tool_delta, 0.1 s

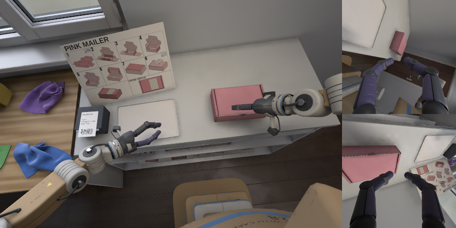R 194 614 283, -45 82 36, -89 -41 -20, 25, tips 0 -21 146, 0 20 146. L -105 647 221, 78 35 51, 16 -91 38, 23, tips 0 20 146, 0 -20 147. Base. Camera 1559, -8 91 40, 100 8 0

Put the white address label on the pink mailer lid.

R500499500500500500500t500500500i500500500 L500500501500500500501t500500500i500500500 B492515500
